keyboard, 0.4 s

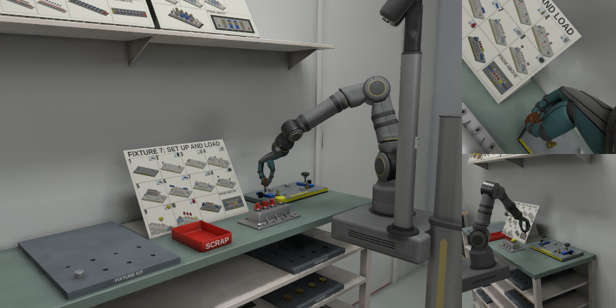R 129 341 1537, 0 100 0, -72 0 69, 14, tips 14 25 104, 19 52 105, 4 52 105. Base. Camera 463, 0 16 99, 100 1 0

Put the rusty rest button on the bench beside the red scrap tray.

> a48 s80 q7 x14
